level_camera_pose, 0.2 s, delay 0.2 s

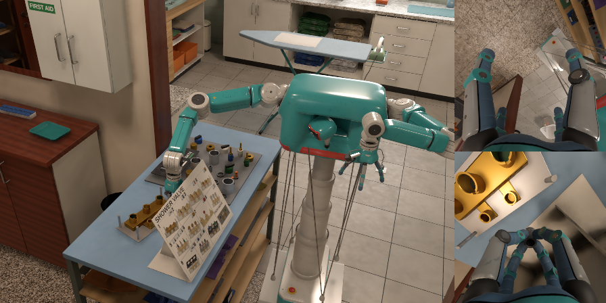R -195 1227 1455, -1 100 -1, 90 0 -44, 13, tips 0 -13 123, 13 0 123, 0 13 123, -13 0 123. L 510 954 1294, 0 100 -1, -96 0 28, 126, tips 0 73 123, 73 0 123, 0 -73 123, -73 0 123. Base. Camera 1348, 1 55 83, 100 -2 0
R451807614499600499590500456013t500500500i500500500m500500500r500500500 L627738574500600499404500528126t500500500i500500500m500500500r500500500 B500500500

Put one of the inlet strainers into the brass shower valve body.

R451807612499600500590501456001t500512494i485499492m500482490r516500491 L627739571500600500404500528126 B582501466
